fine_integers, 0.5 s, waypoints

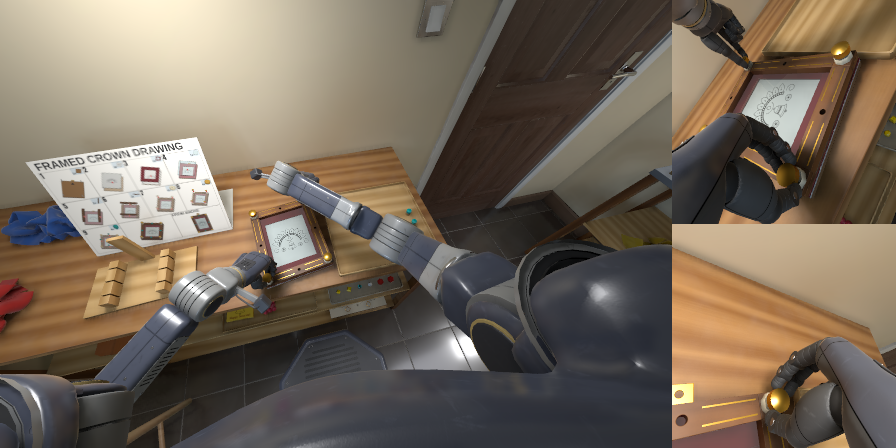R 616 -18 858, 0 0 -100, 88 -47 0, 22, tips 16 29 125, 24 66 126, 6 66 126, -10 43 56, -22 42 51. L 350 128 855, 0 0 -100, -85 52 0, 18, tips 16 -32 124, 24 -65 125, 6 -64 125, -9 -41 58, -21 -40 53. Base. Head -13 57. Camera 101 -14 1467, 53 -12 -84, -22 -97 0
61562,-1841,85808,-26926,-16162,-74,2168,1578,2899,12469,2442,6559,12595,616,6575,12563,-1012,4299,5580,-2190,4198,5063,34954,12773,85470,-15406,27367,75,1798,1612,-3163,12391,2383,-6498,12530,598,-6424,12537,-950,-4058,5821,-2103,-3977,5272,0,0,0,-2265,9997

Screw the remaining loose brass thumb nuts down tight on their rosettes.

61428,-1838,85681,-16986,-26370,-102,2712,1536,2612,12473,2339,6778,12595,615,6773,12556,-1009,4080,6191,-2195,4080,5472,34996,12780,85461,-1755,31376,37,263,1547,-3929,12096,2271,-5910,12329,605,-5870,12326,-1048,-4213,5635,-2098,-4073,5126,0,-9,-3,-2251,9988
